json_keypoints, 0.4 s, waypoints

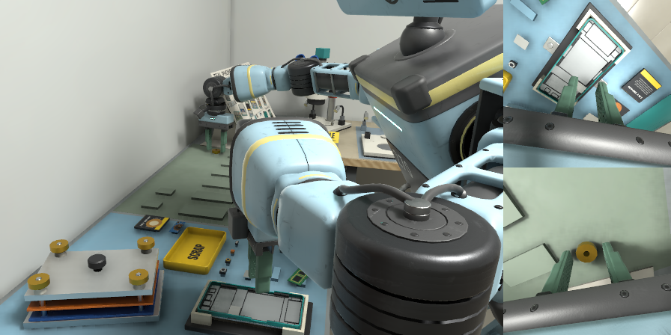R 543 -646 782, 0 1 -100, 92 -39 0, 44. L 395 199 850, -1 0 -100, -29 96 0, 27. Base. Camera 409 729 1221, 1 -94 -35, -100 -2 3
{"right": {"points": [542.9, -647.1, 902.1, 513.2, -633.7, 782.3, 572.3, -658.5, 782.0]}, "left": {"points": [395.8, 199.7, 970.2, 388.2, 222.0, 850.2, 401.7, 176.8, 850.2]}, "base": [0.0, 0.0, 0.000]}

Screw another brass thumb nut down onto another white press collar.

{"right": {"points": [542.8, -647.1, 895.3, 513.4, -633.7, 775.4, 572.5, -658.5, 775.2]}, "left": {"points": [395.7, 199.8, 970.3, 388.1, 222.1, 850.3, 401.6, 176.9, 850.3]}}
